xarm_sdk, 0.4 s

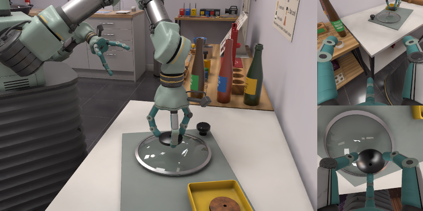R 345 -502 89, 0 -1 -100, -100 -9 0, 60, tips 0 -37 146, 33 19 146, -34 19 146. L 427 87 163, 20 -89 -40, -83 -37 42, 142, tips 0 82 147, 71 -41 147, -71 -41 147. Camera -29 -1051 476, 47 78 -41, 85 -52 -1
right.set_servo_cartesian([345.1, -501.5, 88.9, 179.7, -0.3, -84.7])
right.set_gripper_position(361)
right.move_thumb(0.0, -37.2, 146.3)
right.move_index(33.2, 19.3, 146.3)
right.move_middle(-33.6, 19.4, 146.2)
left.set_servo_cartesian([427.2, 86.7, 162.7, 134.1, -54.6, -25.6])
left.set_gripper_position(850)
left.move_thumb(0.0, 82.0, 146.6)
left.move_index(71.1, -41.0, 146.5)
left.move_middle(-71.1, -41.0, 146.5)

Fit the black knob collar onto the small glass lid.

right.set_servo_cartesian([369.7, -477.3, 81.7, 179.7, -0.3, -83.2])
right.set_gripper_position(273)
right.move_thumb(0.0, -32.2, 145.2)
right.move_index(26.9, 15.5, 145.0)
right.move_middle(-28.2, 16.1, 144.7)
left.set_servo_cartesian([427.3, 87.3, 162.6, 133.9, -54.7, -25.4])
